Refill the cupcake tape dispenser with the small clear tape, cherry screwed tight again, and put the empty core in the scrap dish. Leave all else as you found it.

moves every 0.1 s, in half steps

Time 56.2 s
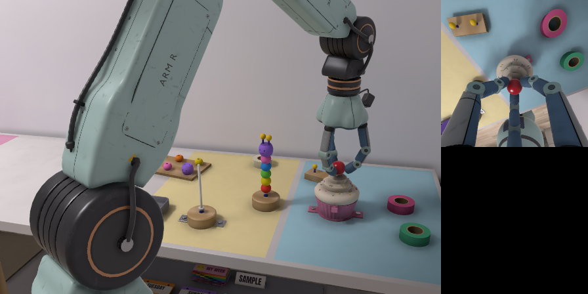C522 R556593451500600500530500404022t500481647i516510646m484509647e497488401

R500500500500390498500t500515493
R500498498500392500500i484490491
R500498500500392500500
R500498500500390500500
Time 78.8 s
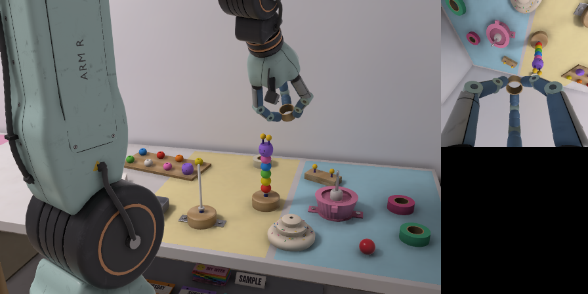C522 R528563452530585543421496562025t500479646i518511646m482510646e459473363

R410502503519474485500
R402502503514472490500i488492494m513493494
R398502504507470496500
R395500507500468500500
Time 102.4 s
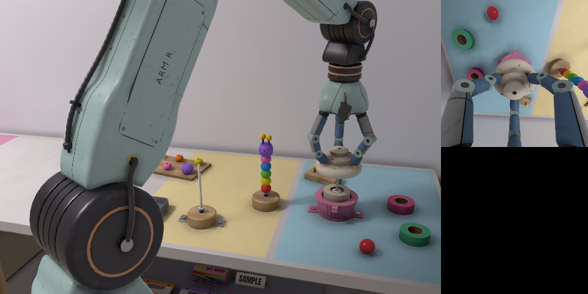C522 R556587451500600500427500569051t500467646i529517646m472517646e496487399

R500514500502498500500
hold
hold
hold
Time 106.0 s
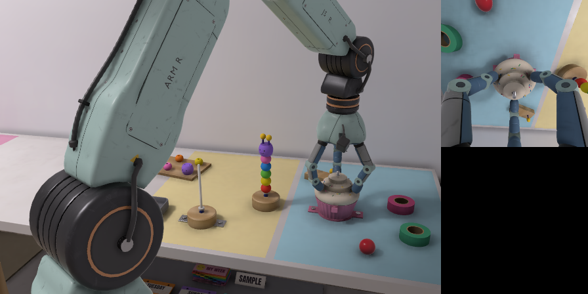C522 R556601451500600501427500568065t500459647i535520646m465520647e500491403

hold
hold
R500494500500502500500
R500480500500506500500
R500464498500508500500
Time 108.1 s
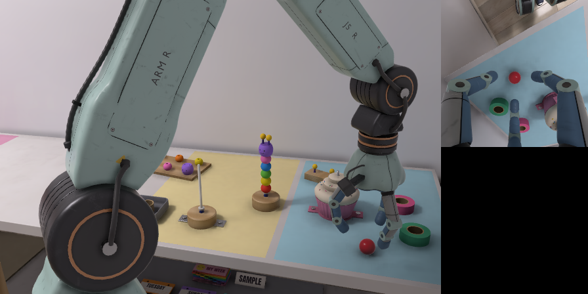C522 R561607415500600500476500597066t500459647i535521646m465520647e500486391

hold
R500500500
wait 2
R500510500t500505500i496497500m504497500
R500522500
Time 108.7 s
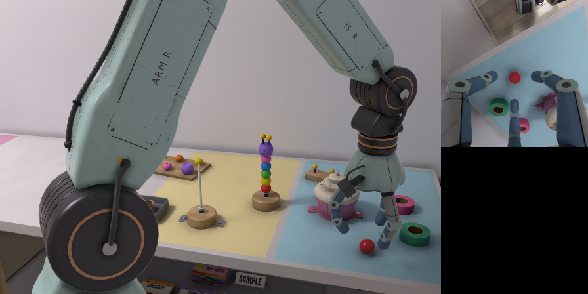C522 R561607415500600500475500597064t500460647i534520646m466520647e500486392

R500530500t500505500m504497500
R500532500t500505500i496498500m504498500
R500526502t500505500i496498500m504498500
R500518500t500505500i496498500m504498500
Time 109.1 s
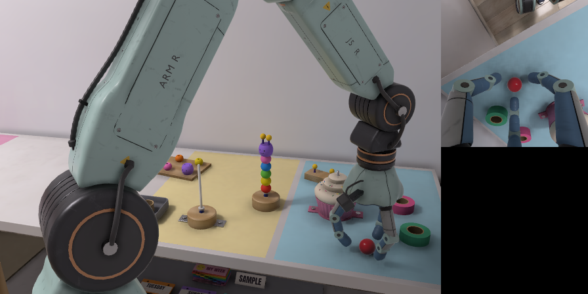C522 R561614415500600500475500597051t500467647i530517646m471517647e504488393

R500508500t500505500i496498500m504498500
Rt500505500i496498500m504498500
R500500500t500505500i496498500m504498500
Rt500505500i496498500m504498500
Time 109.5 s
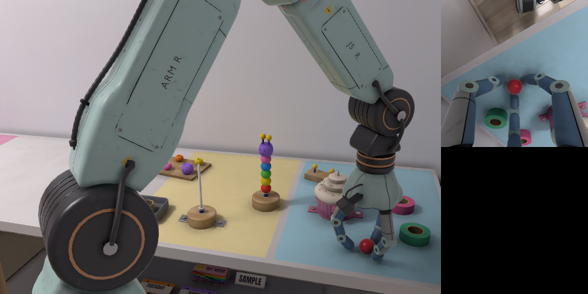C522 R561615415500600500475500597040t500473647i525515646m475514647e504489394

Rt500505500i496498500m504498500
Rt500505500i496498500m504498500
Rt500505500i496498500m504497500
Rt500505500i496497500m504497500
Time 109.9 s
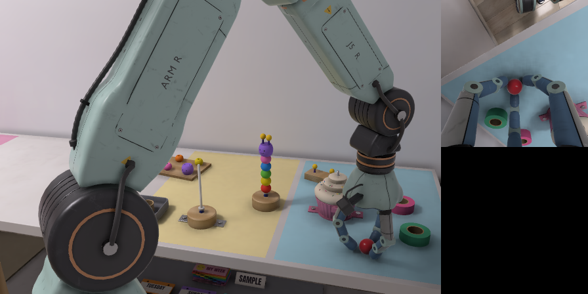C522 R561615415500600500475500597030t500479647i521512646m480512647e504489394

Rt500505500i496497500m504497500
Rt500505500i496497500m504498500
Rt500502499i498499499m503499499
Rt500505497i494496496m507496496
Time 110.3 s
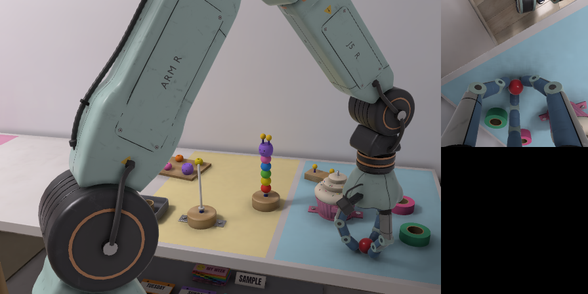C522 R561615415500600500475500597024t500483647i519511647m482511647e504489394

Rt500507496i490494495m510494495
hold
Ri491495496
hold
hold
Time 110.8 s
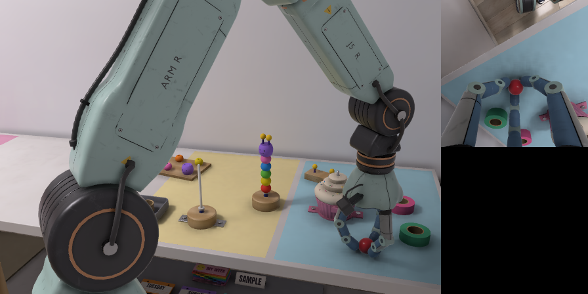C522 R561615415500600500475500597023t500483646i518510646m483510646e504489394

R500484500500498500500
R500464500500496500500
R498440500500492500500
R499422504500488500500
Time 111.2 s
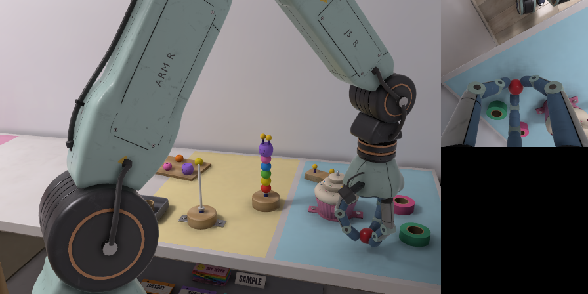C522 R561608415500600500472500596023t500483646i518510646m483510646e500486392

R497410515500484500500
R494410528500482500500
R491422549499482502500
R491442568499482502500
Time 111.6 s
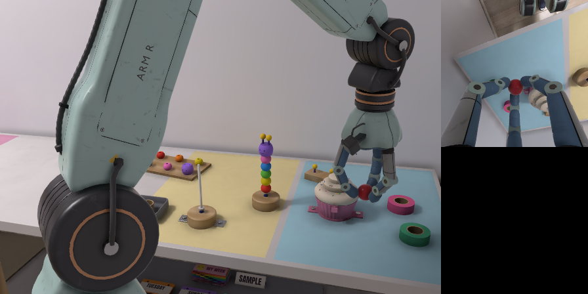C522 R560589421500600500460500592022t500483646i518510646m483510646e492482389

R489466585500482500500
R487486593500484500500
R489496591500486502500
R490502580502488501500i490496496m508494496
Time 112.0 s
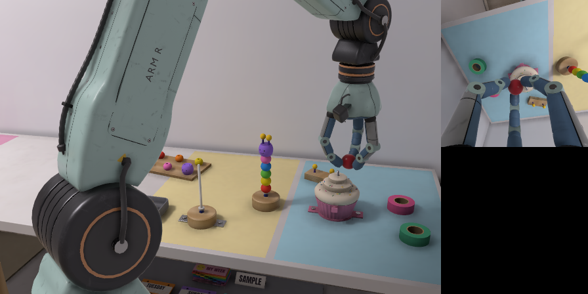C522 R557584441500600499449501586022t500483646i518510646m483510646e493484395

R492514560502490500500
R495524538502492500500
R496526519502494500500
R499522506500496500500
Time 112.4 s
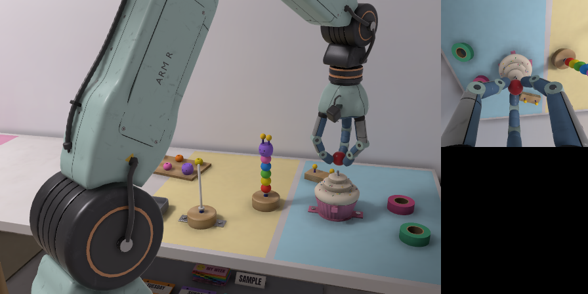C522 R556588450500600500444500583022t500483646i517511646m482509646e496487399

R500514500500498500500
hold
R500500500
hold
hold
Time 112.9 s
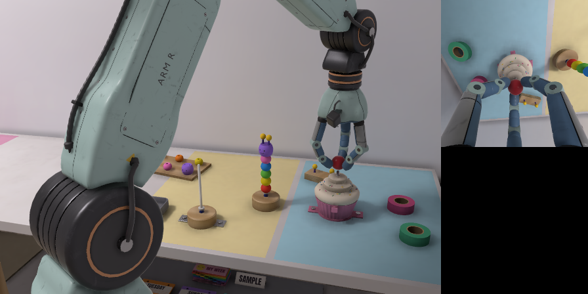C522 R556590450500600500443500582022t500483646i517511646m482509646e496488400

R500504500
R500506500i492495496m509495496
R500508500
R500508500
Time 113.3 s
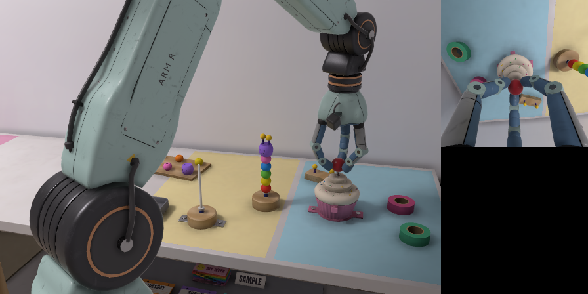C522 R556591450500600500443500582022t500483646i518511646m483510646e497488400

R500508500
R500508500
R502506500
R500504500
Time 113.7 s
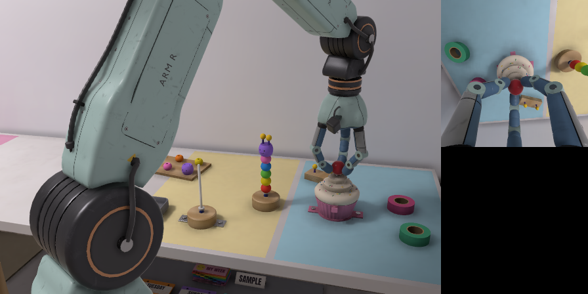C522 R556593450500600500443500582022t500483646i518511646m483510646e497488401

R500502500
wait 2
R500502500500520500500
R500502500500542500500
R500502500500568500500
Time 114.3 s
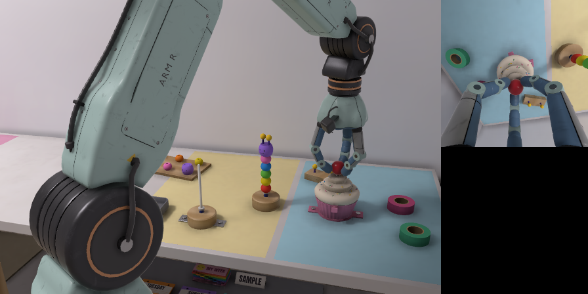C522 R556593450500600500456500590022t500483646i518510646m483510646e497488401

R498502500500590502500
R498502500500598502500
R498502500500600500500
R498500500500600500500
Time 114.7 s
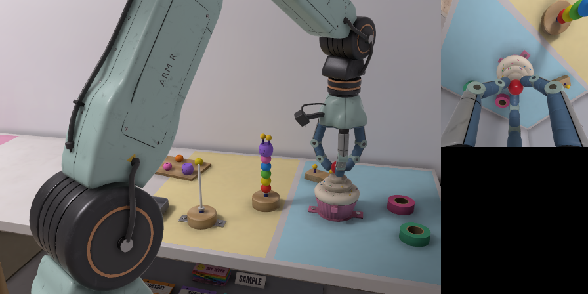C522 R556593450500600500525500597022t500483646i518510646m483510646e497488401

R498500500500602500500
R500502502500600502500
R499502502502600501500
R500500502500600500500
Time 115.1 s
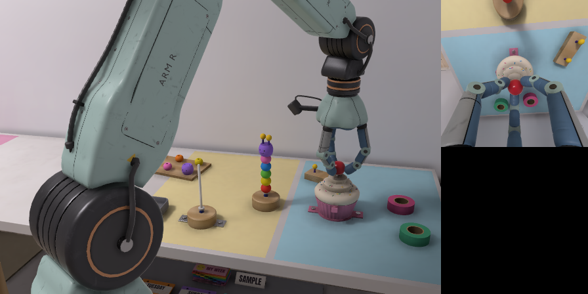C522 R555593450500600500585500553022t500483646i518510646m483510646e497488401

R500500502500602500500
R500502502500602500500
R500500502500602500500
R500500502500600500500
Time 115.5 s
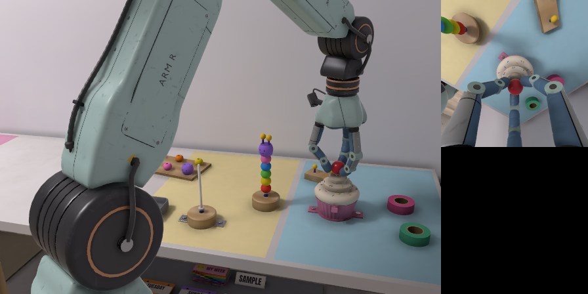C522 R555593451500600499598500480022t500483646i518510646m483510646e497488401

R500500502502600500500
R500500502502600500500
R502500500500602502500
R502502500500600502500
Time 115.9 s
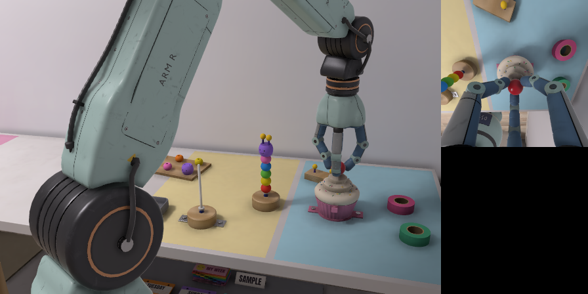C522 R555593451500600500557500418022t500483646i518510646m483510646e497488401

R502502500500600500500i491497497m508494496
R502500500500600500500
R502500500500600500500
R502500500500602500500
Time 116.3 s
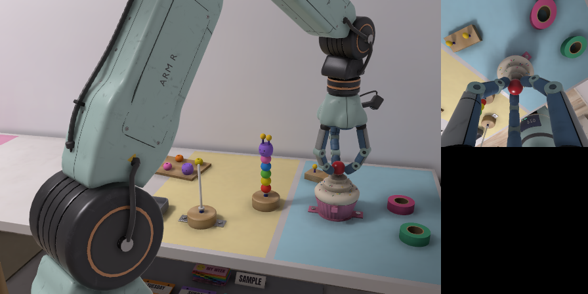C522 R556593451500600500486500401022t500482646i518510646m483509646e497488401

R502500500500596500500
R500498498500568500500
R500496498500538500500
R500496500500516500500
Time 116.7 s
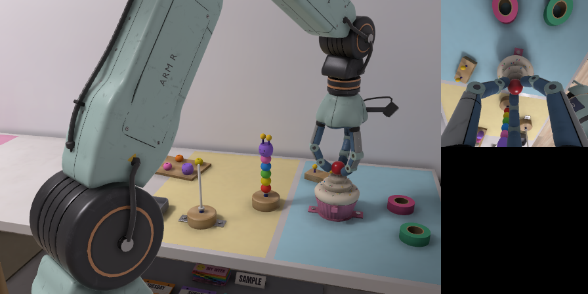C522 R556593451500600500438500421023t500482646i518510646m483509646e497488401

R500496500
hold
hold
R500500500
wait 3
R500498500t500504498i495498498m505497498
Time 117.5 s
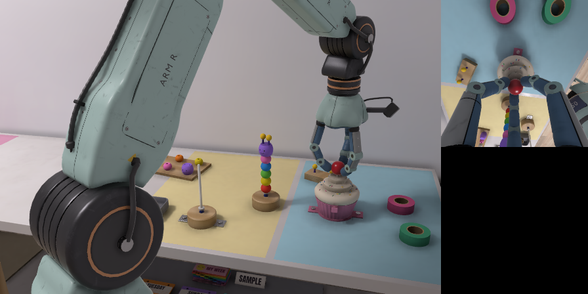C522 R556593451500600500437500422023t500482646i518510646m483509646e497488401

R500496498500496500500t500501500i499500500m501499500
R500496498500492500500t500498500i502501500m498501500
R500498500500484500500t500496500i503502500m497502500
R500498500500468500500t500492500i506503500m495504500
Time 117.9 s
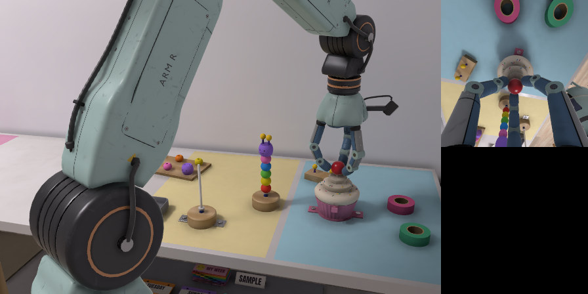C522 R556592451500600500445500416028t500479647i520512646m480511647e497488401

R500500500500450500500t500493500i504502500
R500500500500428500500
R500500498500408500500m499501500
R500500498500398500500
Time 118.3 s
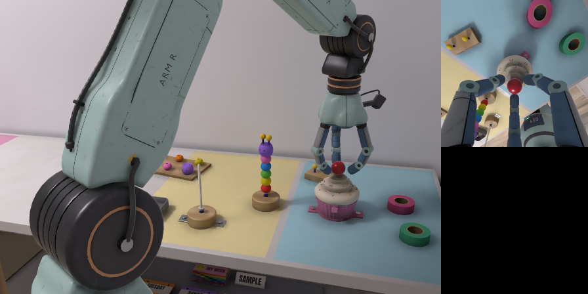C522 R556592451500600500501500400038t500473647i523513646m476513647e497488401

R500502500500396500500
R500502500500398500500
R500500500500398498500
R500500498500398498500
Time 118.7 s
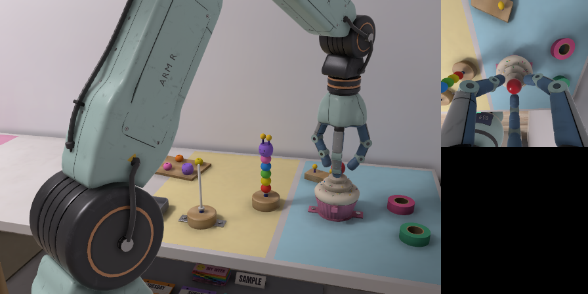C522 R556592451500600500570500429038t500473647i523513646m477513647e497488401

R498500500500398500500
R500500500500398500500
R500500500500396500500
R500500500500396500500
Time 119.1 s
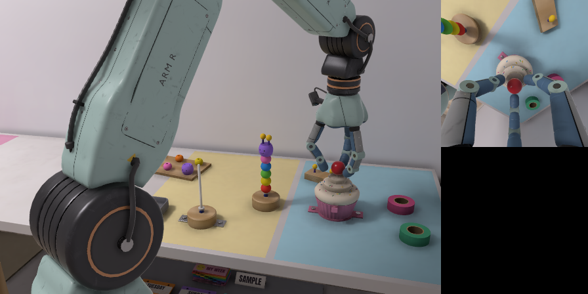C522 R556592451500600500600500498038t500473647i523513646m477513647e497488401

R500500500500396500500
R500500500500398498500
R500500500500396498500
R500500500500396500500
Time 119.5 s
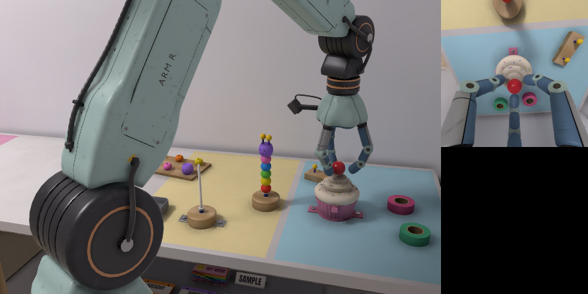C522 R556592451500600500573500569038t500473647i523513646m477513647e497488400

R500500500500398500500
R500500500500398500500
R500500500500398498500
R500502500500396498500
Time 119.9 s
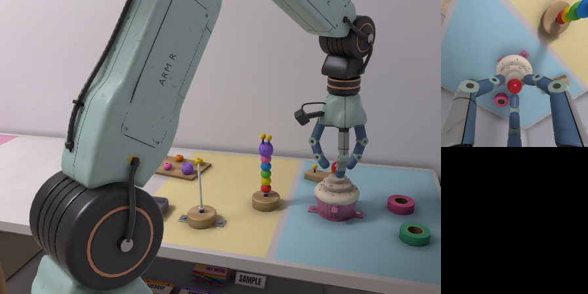C522 R556592451500600501504499600038t500473647i523513646m477513647e497488400

R500500500500398498500
R500500500498398500500
R500500500498396500500
R500502500500398500500
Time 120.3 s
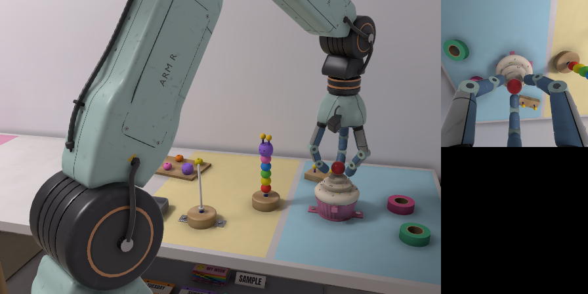C522 R556593451500600500433500575038t500473647i523513646m477513647e497488401

R500500500501398498500
R500500500500396498500
R500500500500398500500
R500500500500398500500
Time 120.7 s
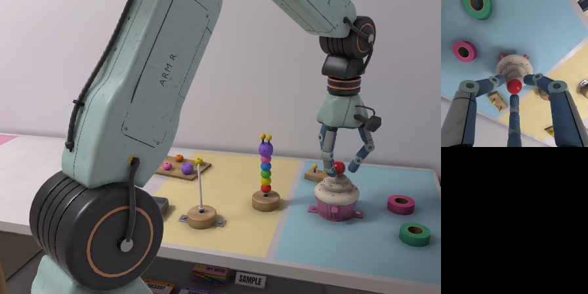C522 R556593451500600500400499507038t500473647i523513646m477513647e497488401

R500500500500400498500
R500500500500418498500
R500500500500438500500
R500500500500466500500
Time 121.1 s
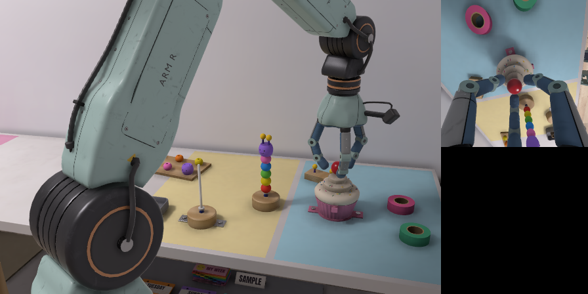C522 R556593451500600500412500453038t500473647i523513646m477513647e497488401

hold
hold
Rt500505500i496498500m505497500
R500500500500502500500
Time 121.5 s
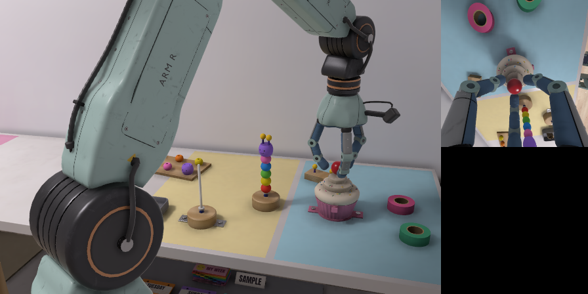C522 R556593451500600500413500452034t500475647i522512647m479512647e497488401

R500500500500504500500t500505500i496498500m505497500
R500500500500508500500t500505500i496498500m505497500
R500500500500522500500t500505500i496498500m505497500
R500500500500542500500t500501500i496498500m505497500
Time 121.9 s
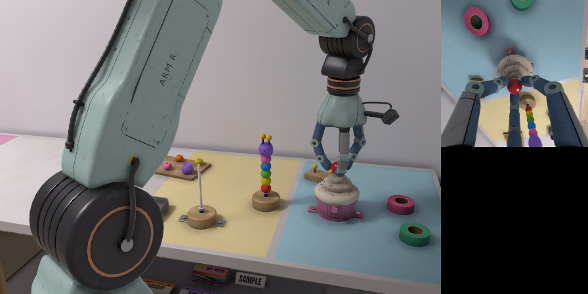C522 R556593451500600500407500463025t500480647i518510647m483510648e497488401

R500500500500570502500t500503499i497498499m504497498
R500502498500592502500t500509496i490495495m510493494
R501502498500602500500t500514493i484492491m516490490
R500500500500604500500t500515493i482491490m518489489
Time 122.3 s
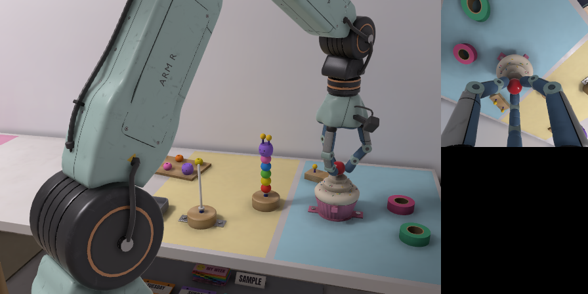C522 R556593451500600500405500530022t500481646i517509646m484510647e497488401

R500500500500604500500
R500500500500604502500
R500500500500604502500m517488490
R500500498500606502500
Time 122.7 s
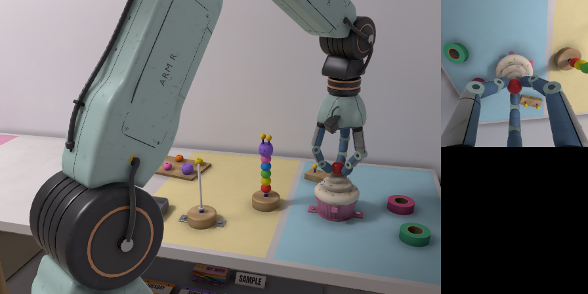C522 R556593451500600500453500588021t500481646i517509646m485510647e497488401

R500500500500604500500
R500500500500606500500
R498500500500604502500
R500500500500604502500
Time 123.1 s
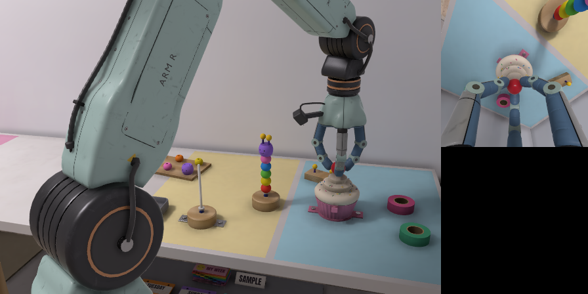C522 R556593451500600500530500595021t500481646i517509646m484510647e497488401

R500500500500604500500
R498500500500604500500
R500500500500606502500
R500500500500604502500
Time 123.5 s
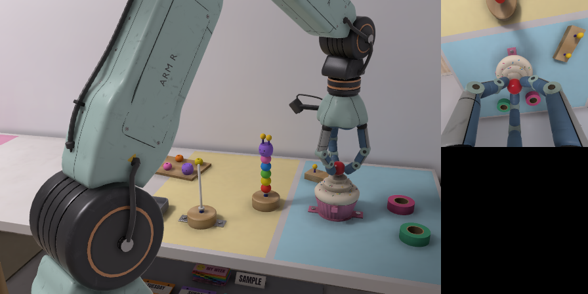C522 R556593451500600500589500546021t500481646i517509646m484510647e497488401

R500500500500604500500
R500500500500604500500
R500500500502604500500
R500500500502604500500
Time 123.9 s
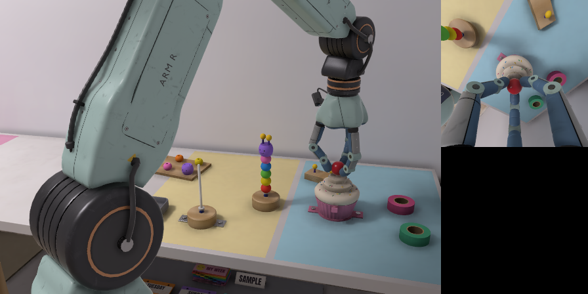C522 R556593451500600500596500471021t500481646i517509646m484510647e497488401

R500500500500606500500
R500500500500606502500
R500500500500604502500
R500500500500604500500i483492491m516487490
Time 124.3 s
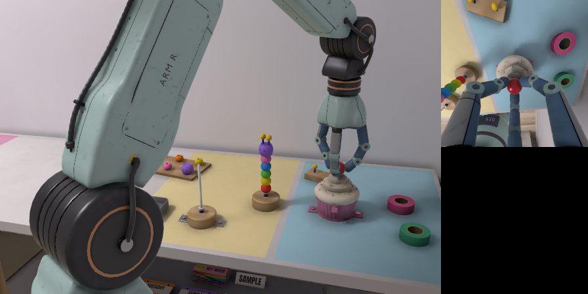C522 R556593451499600500546500411021t500481646i517509646m484509647e497488401

R500500500500606500500
R500500500500604500500
R500500500500604500500
R500500500500602500500
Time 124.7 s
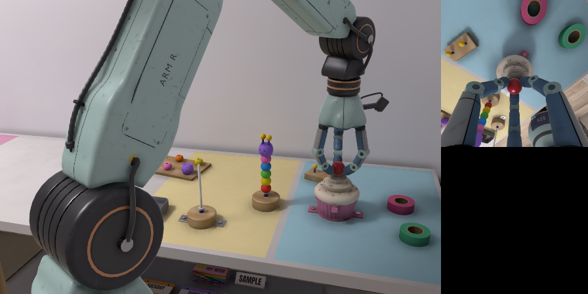C522 R556593451500600500471500404021t500481646i516509646m484509647e497488401

R500500500500584500500
R500500500500562500500
R500500500500534500500
hold
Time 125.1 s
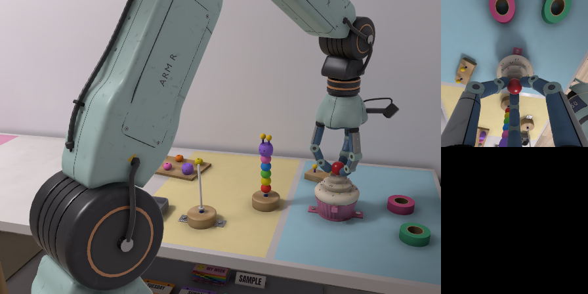C522 R556593451500600500437500423021t500481646i516510646m484509647e497488401

hold
R500500500500496500500t500511496i487494494m513491493
R500500500500490500500t500504499i495498498m505497498
R500500500500472500500t500499500i501500500m499501500
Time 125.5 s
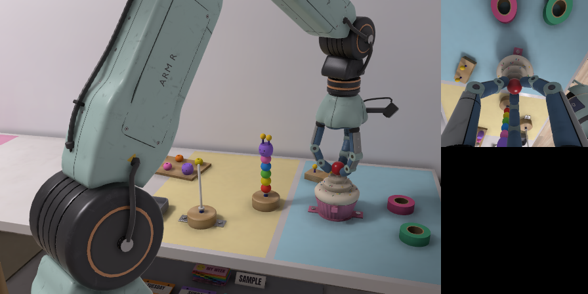C522 R556593451500600500441500419023t500480647i517510646m483509647e497488401

R500500500500450500500t500497500i503501500m498502500
R500500500500426500500t500496500i504502500m497502500
R500500500500406500500
R500500500500398498500m497502500
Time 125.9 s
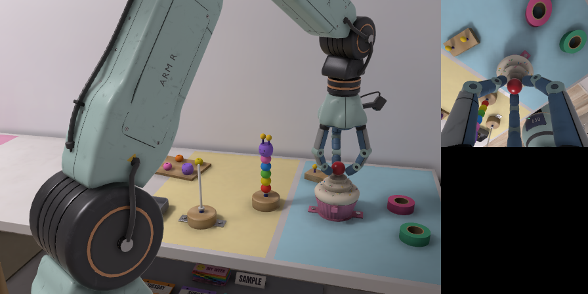C522 R556593451500600500497500400031t500476647i520512646m480511647e497488401

R500500500500398498500
R500500500500396500500
R500500500500396500500
R500500500500396500500
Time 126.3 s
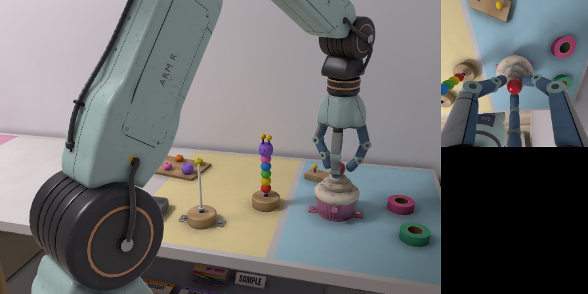C522 R556593451500600500568500426033t500476647i521512646m478512647e497488401

R500500500500396500500
R500500500500396500500
R502500500500398498500
R500500500500398498500
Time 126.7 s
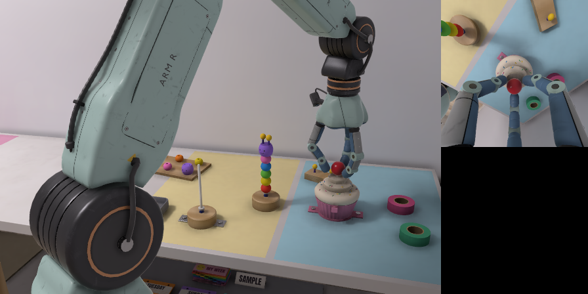C522 R556593451500600500600500495033t500476647i521512646m478512647e497488401

R500500500500396500500
R500500500500396500500
R500500500500398500500
R500500500500396498500
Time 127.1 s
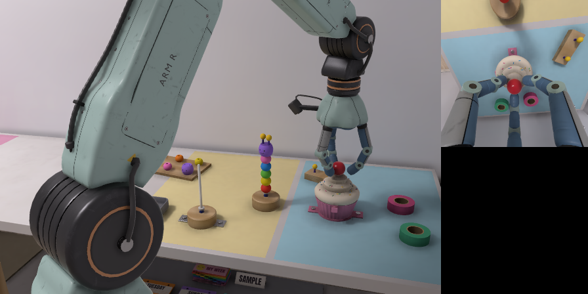C522 R556593451500600500574500567033t500476647i521512646m478512647e497488401

R500500500500394498500
R500500500500396500500
R500500500500398500500
R500500500500396498500
